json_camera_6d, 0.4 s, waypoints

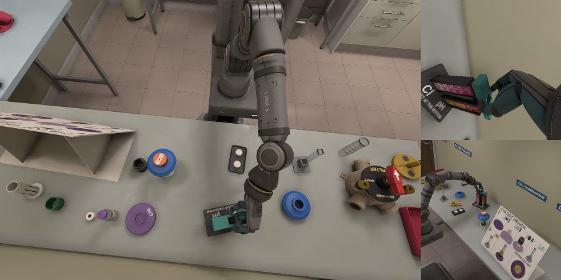R 60 213 494, -59 45 68, 20 89 -41, 16, tips 13 18 104, 13 56 105, 5 38 53. Base. Camera 680, 3 -42 -91
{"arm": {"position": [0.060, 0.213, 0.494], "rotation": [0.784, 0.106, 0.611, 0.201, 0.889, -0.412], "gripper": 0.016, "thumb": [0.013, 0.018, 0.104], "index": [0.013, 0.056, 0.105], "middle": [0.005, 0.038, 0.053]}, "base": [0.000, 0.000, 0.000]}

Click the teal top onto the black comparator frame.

{"arm": {"position": [0.058, 0.213, 0.497], "rotation": [0.785, 0.106, 0.611, 0.201, 0.889, -0.412], "gripper": 0.000, "thumb": [0.014, 0.032, 0.101], "index": [0.015, 0.042, 0.101], "middle": [0.005, 0.038, 0.053]}, "base": [0.000, 0.000, 0.000]}
